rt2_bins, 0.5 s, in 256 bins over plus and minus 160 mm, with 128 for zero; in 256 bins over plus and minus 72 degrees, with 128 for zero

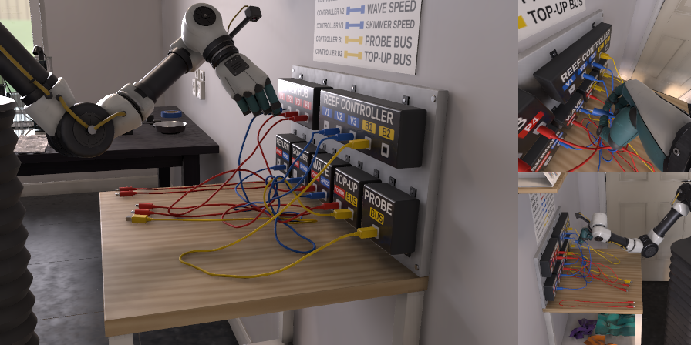R 513 -425 214, 49 -14 -86, -38 -92 -6, 1, tips 17 34 106, 19 56 108, 7 45 63, -11 43 56, -22 42 51. Base. Camera -236 -1115 373, 69 67 -26, 70 -72 1

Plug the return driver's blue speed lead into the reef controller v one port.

0 151 89 104 125 132 111 255 127 123 131 127 132 131 128 128 127 128 128 128 128 128 127 128 128 128
